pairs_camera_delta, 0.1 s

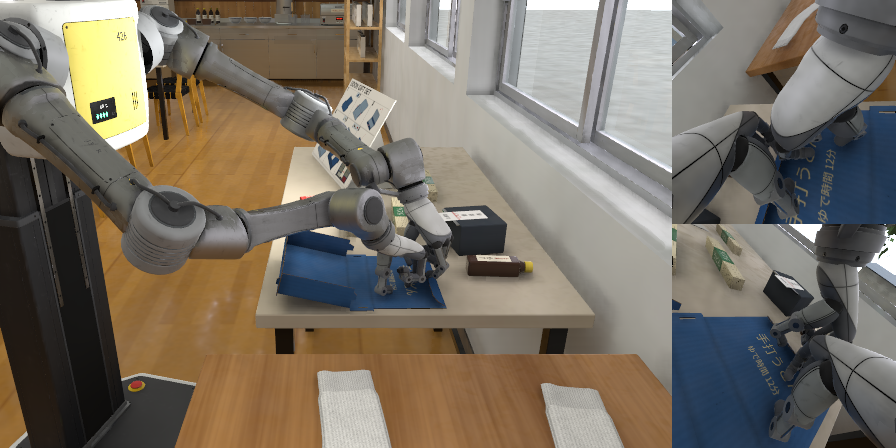R 128 132 1165, 2 91 40, 86 -23 46, 19, tips 16 25 119, 18 73 121, 7 47 78, -11 44 70. L 173 96 1197, -12 87 49, -71 -42 57, 23, tips 15 -23 122, 17 -76 122, 7 -47 80, -11 -43 71. Base. Camera 573, 0 -92 -39

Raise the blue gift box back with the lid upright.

R: position x=+0 y=+13 z=+6 rotation rx=+0.1 ry=+0.3 rz=+0.0 grip=+2 thumb thumb_x=+0 thumb_y=+1 thumb_z=+3 index index_x=-1 index_y=+4 index_z=+3 middle middle_x=+0 middle_y=+0 middle_z=+0 ring ring_x=+0 ring_y=+0 ring_z=+1 | L: position x=-3 y=+7 z=+4 rotation rx=+0.2 ry=+0.0 rz=+0.4 grip=-2 thumb thumb_x=+0 thumb_y=+0 thumb_z=+0 index index_x=+0 index_y=+3 index_z=-1 middle middle_x=+0 middle_y=+0 middle_z=+0 ring ring_x=+0 ring_y=+0 ring_z=+0 | base forward=+0 left=+0 turn_left=+0.0
